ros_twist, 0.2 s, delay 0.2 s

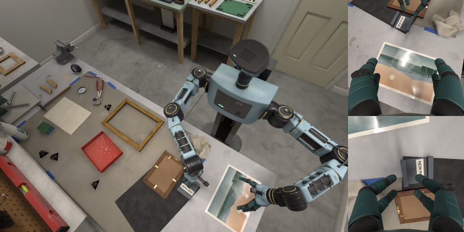R 539 30 94, 5 5 -100, 99 -13 4, 37, tips 18 -26 130, 19 27 130, -19 25 130, -19 -27 130. L 470 267 151, 20 -53 -82, -93 -36 0, 112, tips 19 66 131, 19 -66 131, -19 -66 131, -19 66 131. Base. Camera 704 93 1047, -38 -34 -86, -59 81 -6

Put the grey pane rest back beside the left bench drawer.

right_twist: {linear: {x: -0.002, y: -0.003, z: -0.001}, angular: {x: -0.02, y: 0.03, z: 0.03}}
right_gripper: {position: 0.045}
right_thumb: {thumb_x: 0.000, thumb_y: 0.000, thumb_z: 0.000}
right_index: {index_x: 0.000, index_y: 0.000, index_z: 0.000}
right_middle: {middle_x: 0.000, middle_y: 0.000, middle_z: 0.000}
right_ring: {ring_x: 0.000, ring_y: 0.000, ring_z: 0.000}
left_twist: {linear: {x: 0.000, y: 0.000, z: 0.000}, angular: {x: 0.00, y: 0.00, z: 0.00}}
left_gripper: {position: 0.112}
left_thumb: {thumb_x: 0.000, thumb_y: 0.000, thumb_z: 0.000}
left_index: {index_x: 0.000, index_y: 0.000, index_z: 0.000}
left_middle: {middle_x: 0.000, middle_y: 0.000, middle_z: 0.000}
left_ring: {ring_x: 0.000, ring_y: 0.000, ring_z: 0.000}
cmd_vel: {linear: {x: 0.000, y: 0.000}, angular: {z: 0.00}}
